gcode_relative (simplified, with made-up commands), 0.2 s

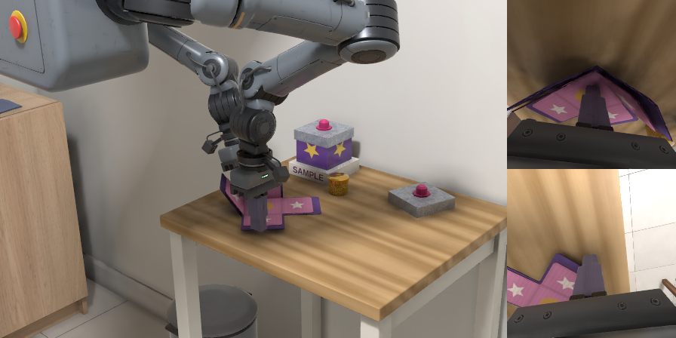R 327 -100 32, 0 -2 -100, -100 -2 0, 0. L 434 21 19, 0 -38 -93, 100 2 0, 0. Base. Camera -596 -1114 708, 62 69 -38, 73 -68 -4

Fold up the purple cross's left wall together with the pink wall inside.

T1 G91 G1 X0.8 Y-2.7 Z-15.2 A1.0 B0.3 C0.0 S0.2
